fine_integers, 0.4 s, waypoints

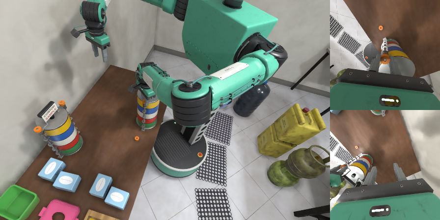R 538 -284 1215, 1 1 -100, 35 -94 0, 50. L 412 -46 1056, 0 0 -100, 3 -100 0, 26. Base. Camera 730 461 1747, -43 -46 -78, -83 55 13
53795,-28425,121539,-30848,-5644,-143,5043,41167,-4607,105590,-31405,-461,-41,2632,0,0,0

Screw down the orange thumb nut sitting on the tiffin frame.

53756,-28456,121518,-30852,-5645,-145,5043,41068,-4681,105706,-28532,13158,-9,1881,-9,3,0
